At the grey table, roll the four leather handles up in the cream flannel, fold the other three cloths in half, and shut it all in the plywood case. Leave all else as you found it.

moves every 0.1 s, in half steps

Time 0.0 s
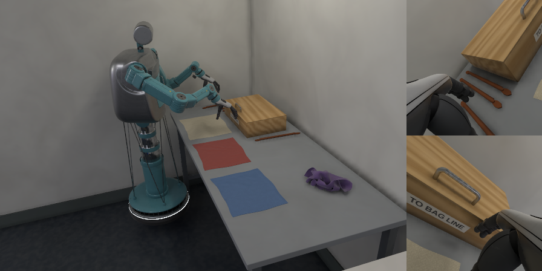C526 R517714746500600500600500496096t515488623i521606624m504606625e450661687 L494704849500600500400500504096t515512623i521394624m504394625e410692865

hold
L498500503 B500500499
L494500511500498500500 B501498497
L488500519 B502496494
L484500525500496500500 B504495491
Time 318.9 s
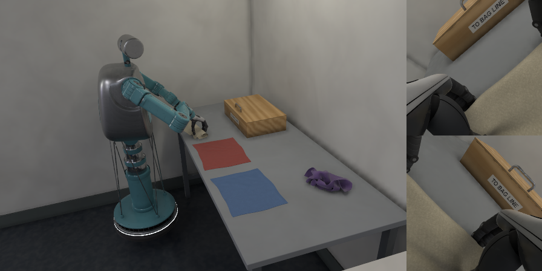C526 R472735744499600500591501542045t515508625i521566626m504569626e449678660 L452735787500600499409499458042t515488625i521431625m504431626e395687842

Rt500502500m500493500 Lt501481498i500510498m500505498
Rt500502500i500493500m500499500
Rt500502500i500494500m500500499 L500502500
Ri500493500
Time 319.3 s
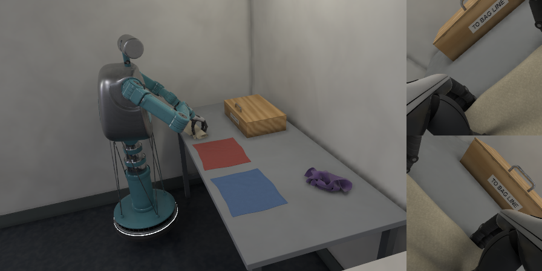C526 R472735744499600500591501542043t515506624i522562627m504567626e449678660 L452735787500600499409499458038t515485625i522433626m504432625e395687842

Rt500503500i499496499m500498499 Lm500506498
Rt500509500i499494497m500496499 Lt501484497i499510497
Rt500515499i499491496m500494498 L500508500502500501500t501484498
Rt500518499i499490496m500495499 L499510502t501486498
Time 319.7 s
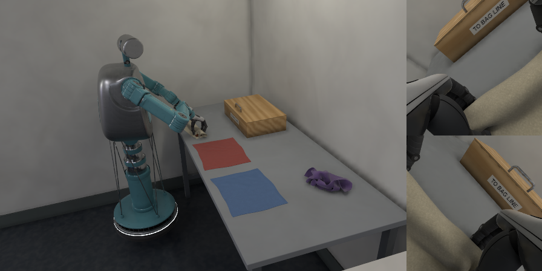C526 R471734744499600500591501542038t515508624i521559625m504562624e449678660 L452733787500600499409499458027t515477623i521436624m504435624e396686842

Ri499490497m500496499 Lt501495500i500503500m501502500
Rt501516499i499489497m500496500 Li500502500m501502500
Rt501516499i500488497 Lt501498500i500503500
Ri500488497m500496500
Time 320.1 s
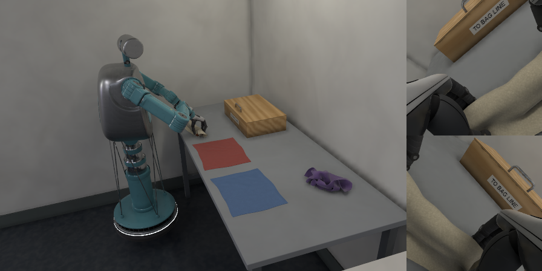C526 R472735744499600500591501542033t515510624i521558626m504560624e449678660 L452733787499600499409499458029t515479623i521436625m505435625e396686842

Rt501517498i500487496m501496499
Rt501518498i499487496m501495499
Ri499486496
Rt500517498i499487496m500496499
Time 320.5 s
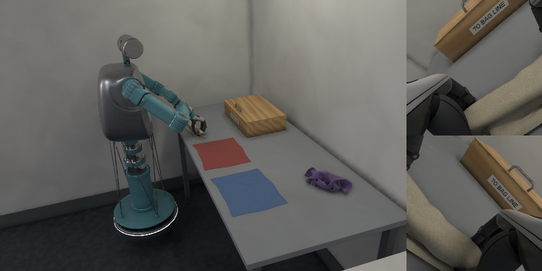C526 R471735744499600500591501542024t516516624i521554626m505556624e449678660 L452733786499600499409499458028t514479623i521437625m505435625e396686842

Rt500515498i499488496m500496499
Rt500515498i499488496
Ri499487496
Rt500515498i499487496m500496499
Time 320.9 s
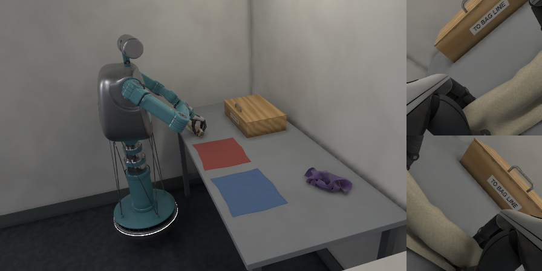C526 R472734744499600500591501542021t516518624i522553626m505554624e449678660 L452733787499600499409499458028t515479623i521437625m505435625e396686842

Rt500515497i499486495
Rt500516498m500496500
Rm500496499
Rm500496499
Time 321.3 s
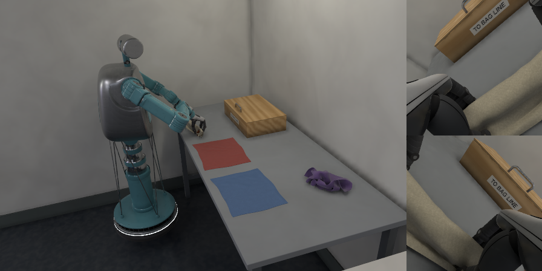C526 R472734744499600500591501542019t516518624i523552626m504552625e449678660 L452732787500600499409499458028t515479623i521437625m505435624e396686842

Rt500517498i497487495m500496499
Rt500518497
Ri497486494m500495498
Rt500519497m500495498
